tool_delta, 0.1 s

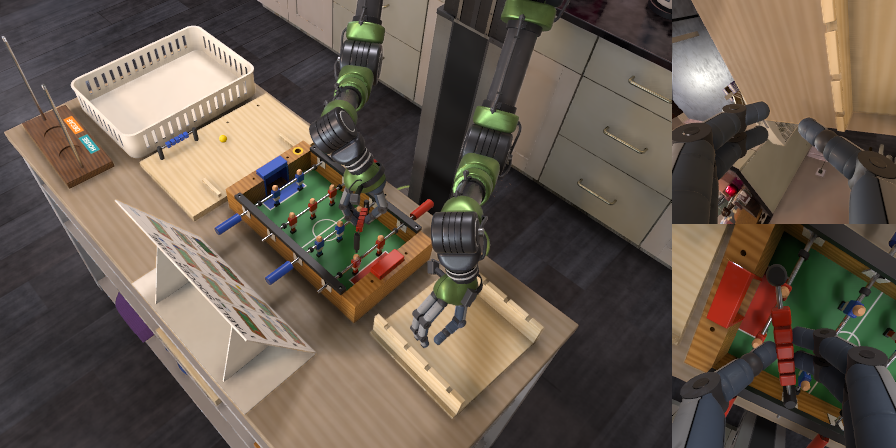R 70 1019 827, 0 99 -15, -97 3 22, 9, tips 0 -13 145, 12 14 146, -12 13 146. L 194 1007 521, -36 81 -47, 84 50 22, 25, tips 0 21 145, 12 -21 147, -12 -21 146. Base. Camera 2056, 1 78 62, 100 -1 0

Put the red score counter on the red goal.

R519455524498487539491t500513495i500489495m500488495 L500500500500500500501t500500500i500499500m500499501 B500500500
